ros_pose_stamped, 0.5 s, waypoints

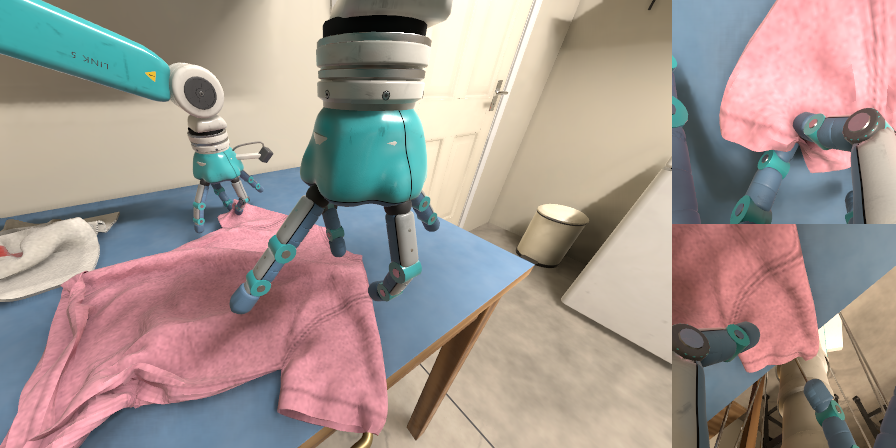R 319 -6 118, 1 1 -100, -83 -56 -1, 45, tips 0 -29 123, 96 0 108, 0 29 123, -96 0 109. L 573 243 36, 11 2 -99, -42 -91 -7, 0, tips 0 17 121, 85 0 117, 0 4 122, -76 0 122. Base. Head 3 32. Camera 167 4 254, 85 4 -52, 5 -100 0
right_pose: {position: {x: 0.3187, y: -0.0064, z: 0.1179}, orientation: {x: -0.883, y: 0.470, z: -0.001, w: 0.004}}
right_gripper: {position: 0.0447}
right_thumb: {thumb_x: 0.0000, thumb_y: -0.0294, thumb_z: 0.1230}
right_index: {index_x: 0.0961, index_y: 0.0000, index_z: 0.1084}
right_middle: {middle_x: 0.0000, middle_y: 0.0287, middle_z: 0.1232}
right_ring: {ring_x: -0.0957, ring_y: 0.0000, ring_z: 0.1091}
left_pose: {position: {x: 0.5732, y: 0.2434, z: 0.0357}, orientation: {x: -0.975, y: 0.215, z: -0.052, w: 0.023}}
left_gripper: {position: 0.0000}
left_thumb: {thumb_x: 0.0000, thumb_y: 0.0172, thumb_z: 0.1212}
left_index: {index_x: 0.0854, index_y: 0.0000, index_z: 0.1173}
left_middle: {middle_x: 0.0000, middle_y: 0.0041, middle_z: 0.1222}
left_ring: {ring_x: -0.0760, ring_y: 0.0000, ring_z: 0.1216}
base: {forward: 0.0000, left: 0.0000, turn_left: 0.000}
head: {pan: 0.050, tilt: 0.551}

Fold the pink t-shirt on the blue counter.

right_pose: {position: {x: 0.3188, y: -0.0063, z: 0.1177}, orientation: {x: -0.883, y: 0.470, z: -0.001, w: 0.004}}
right_gripper: {position: 0.0444}
right_thumb: {thumb_x: 0.0000, thumb_y: -0.0294, thumb_z: 0.1231}
right_index: {index_x: 0.0956, index_y: 0.0000, index_z: 0.1087}
right_middle: {middle_x: 0.0000, middle_y: 0.0283, middle_z: 0.1233}
right_ring: {ring_x: -0.0960, ring_y: 0.0000, ring_z: 0.1089}
left_pose: {position: {x: 0.6192, y: 0.2533, z: 0.0430}, orientation: {x: -0.964, y: 0.230, z: -0.124, w: 0.052}}
left_gripper: {position: 0.0003}
left_thumb: {thumb_x: 0.0000, thumb_y: -0.0063, thumb_z: 0.1062}
left_index: {index_x: 0.0861, index_y: 0.0000, index_z: 0.1170}
left_middle: {middle_x: 0.0000, middle_y: 0.0364, middle_z: 0.0890}
left_ring: {ring_x: -0.0756, ring_y: 0.0000, ring_z: 0.1218}
head: {pan: 0.048, tilt: 0.551}
